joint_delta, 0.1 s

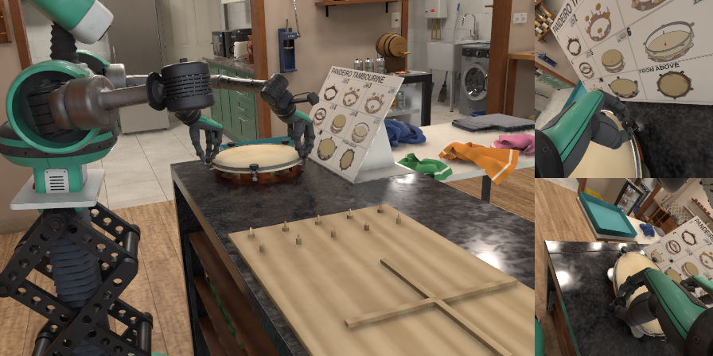R joints 104 27 -101 127 55 -61 68, 359 82 67, 4 2 -100, 72 69 4, 16, tips 15 31 124, 24 61 125, 6 64 125, -10 43 56, -22 42 51. L joints 93 2 -91 58 51 -96 101, 627 17 67, 3 2 -100, -69 -73 -3, 19, tips 16 -32 123, 23 -66 125, 6 -65 125, -10 -40 64, -21 -39 58. Torso joints 280. Base. Camera 258 -1365 444, 18 94 -30, 98 -20 -6

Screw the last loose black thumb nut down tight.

R499499499499499500500485t501514496i499493498m500493497r500499500l500500500 L507591490627499604382484t501490497i499506499m499505499r500500497l501500498 T501 B500500500
